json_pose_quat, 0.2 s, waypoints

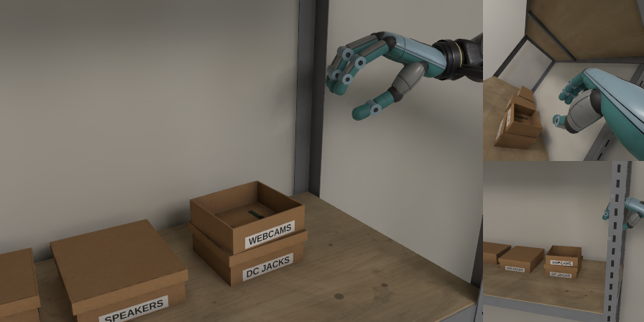R 429 503 1397, 23 73 -64, 18 62 77, 37, tips 18 28 148, 25 83 149, 5 83 149, -15 83 145, -33 86 130. Camera -135 1024 1569, 82 -46 -35, -50 -87 -1
{"arm": {"position": [0.429, 0.503, 1.397], "rotation": [0.067, 0.129, 0.897, 0.418], "gripper": 0.037, "thumb": [0.018, 0.028, 0.148], "index": [0.025, 0.083, 0.149], "middle": [0.005, 0.083, 0.149], "ring": [-0.015, 0.083, 0.145], "little": [-0.033, 0.086, 0.130]}}

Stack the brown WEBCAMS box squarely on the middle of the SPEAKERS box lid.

{"arm": {"position": [0.435, 0.514, 1.398], "rotation": [0.150, 0.090, 0.904, 0.391], "gripper": 0.036, "middle": [0.005, 0.082, 0.149]}}
